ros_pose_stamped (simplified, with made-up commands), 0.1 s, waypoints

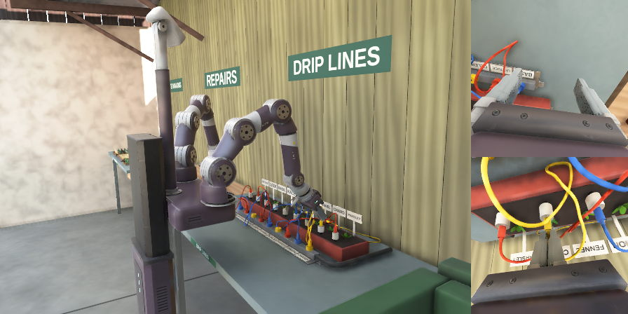R 513 -204 138, 61 -2 -79, 3 100 0, 6. L 323 433 155, 0 0 -100, 0 100 0, 94. Base. Camera -421 -1283 636, 44 88 -17, 89 -46 -4
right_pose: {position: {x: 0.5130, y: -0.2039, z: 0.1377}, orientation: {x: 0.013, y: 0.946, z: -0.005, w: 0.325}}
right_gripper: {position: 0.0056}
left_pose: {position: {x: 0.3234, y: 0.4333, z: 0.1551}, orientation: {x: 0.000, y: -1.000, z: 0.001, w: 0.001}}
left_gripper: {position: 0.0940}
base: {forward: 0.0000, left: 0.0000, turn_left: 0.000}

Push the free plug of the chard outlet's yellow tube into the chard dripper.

right_pose: {position: {x: 0.5130, y: -0.2034, z: 0.1360}, orientation: {x: 0.014, y: 0.947, z: -0.004, w: 0.321}}
right_gripper: {position: 0.0001}
left_pose: {position: {x: 0.3238, y: 0.4334, z: 0.1549}, orientation: {x: 0.000, y: -1.000, z: 0.000, w: 0.001}}
base: {forward: 0.0003, left: 0.0001, turn_left: 0.000}
